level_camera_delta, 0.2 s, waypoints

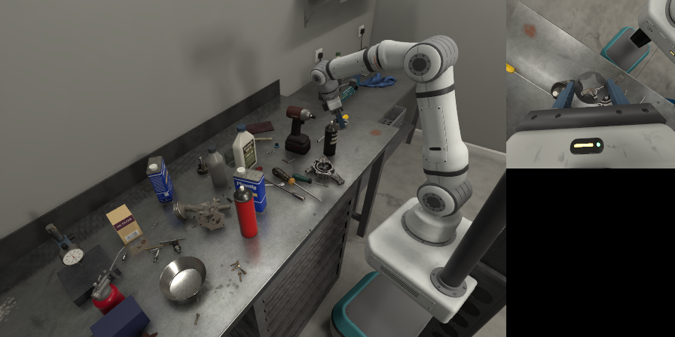R 302 618 1003, 38 92 -3, -7 -1 -100, 61. Base. Camera 853, -6 64 77, 100 10 0

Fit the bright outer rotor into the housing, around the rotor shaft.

R470516465499509500490
